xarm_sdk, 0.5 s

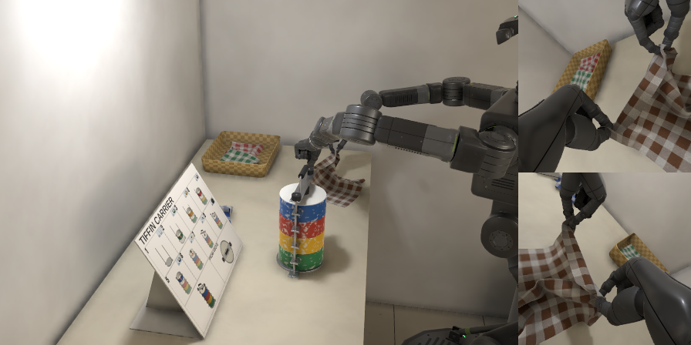R 633 -101 116, 8 9 -99, 71 69 12, 0, tips 16 41 123, 19 55 124, 7 45 62, -10 43 56, -22 41 51. L 637 74 116, 9 -5 -99, -87 48 -11, 0, tips 10 -41 124, 18 -48 125, 6 -45 63, -10 -43 56, -22 -42 51. Base. Camera -273 1585 954, 54 -72 -44, -80 -60 0
right.set_servo_cartesian([633.0, -101.1, 116.0, 173.1, -0.2, 134.2])
right.set_gripper_position(0)
right.move_thumb(15.9, 40.8, 122.7)
right.move_index(18.6, 55.3, 124.3)
right.move_middle(6.8, 45.2, 62.3)
right.move_ring(-9.8, 42.9, 56.0)
right.move_little(-22.2, 41.3, 50.8)
left.set_servo_cartesian([636.6, 74.1, 115.9, -173.8, -0.1, -118.7])
left.set_gripper_position(0)
left.move_thumb(9.5, -41.1, 123.6)
left.move_index(17.9, -48.1, 124.7)
left.move_middle(6.3, -44.9, 62.6)
left.move_ring(-10.5, -43.2, 55.7)
left.move_little(-22.1, -41.9, 51.1)
base.move(0.0, 0.0, 0.0)

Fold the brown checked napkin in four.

right.set_servo_cartesian([666.1, -102.5, 83.8, 171.8, -0.2, 129.4])
right.move_thumb(16.9, 56.5, 116.3)
right.move_index(19.6, 38.6, 117.0)
right.move_middle(6.8, 45.2, 62.2)
right.move_ring(-9.9, 43.0, 55.9)
right.move_little(-21.9, 41.3, 50.8)
left.set_servo_cartesian([669.2, 73.8, 83.6, -173.3, 0.0, -118.7])
left.move_thumb(17.3, -62.4, 114.5)
left.move_index(20.7, -27.0, 113.6)
left.move_middle(6.4, -44.8, 62.9)
left.move_ring(-10.7, -42.8, 55.6)
left.move_little(-21.4, -41.0, 51.7)
base.move(0.0, -0.1, 0.0)
